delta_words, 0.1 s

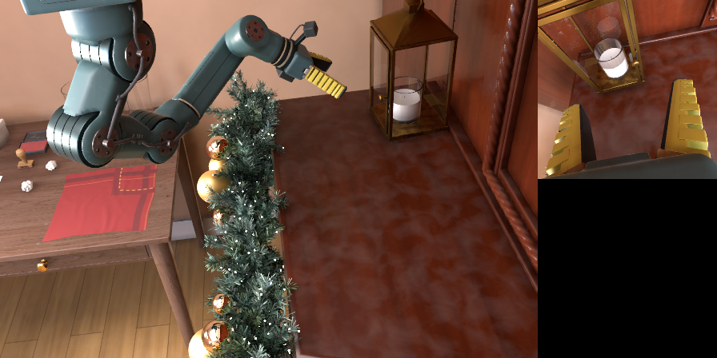R 81 678 1144, 78 61 15, 19 0 -98, 92. Base. Camera 855, -7 64 77, 99 10 0

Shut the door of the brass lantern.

done
